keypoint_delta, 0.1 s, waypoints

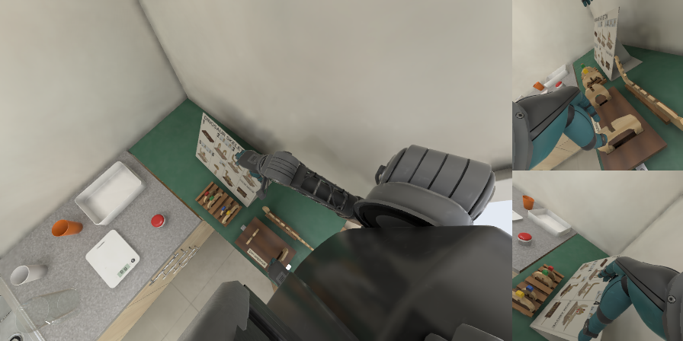R -24 640 206, 0 100 0, -77 0 64, 96, tips 15 -12 123, 21 106 124, 4 106 125, -13 107 122. L 93 832 -137, 3 100 3, 74 0 -67, 15, tips 15 -26 124, 15 -68 125, 6 -44 74, -10 -40 66. Base. Camera 977, 0 95 31, 100 0 0

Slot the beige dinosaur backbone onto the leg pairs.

R500500500 L500490506496500500507500498t500501499i500500500m500500500r500500499 B500500500
